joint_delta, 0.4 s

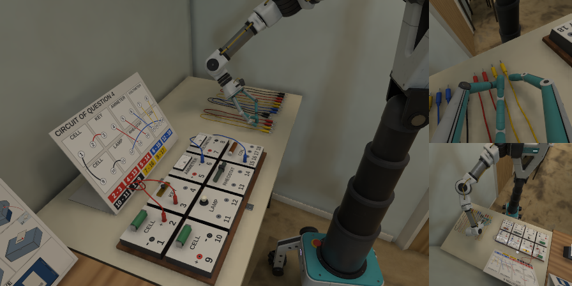R joints 70 40 -115 63 126 -84 -7, 389 -319 28, -65 29 -70, 75 42 -52, 19, tips 0 0 197, 24 13 200, 18 -10 178. Torso joints 518. Base. Camera 444 753 711, 9 -79 -60, -99 -12 0

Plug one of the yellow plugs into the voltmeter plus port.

R499512490551489529535499t500500500i500500500m500500500 B500500500
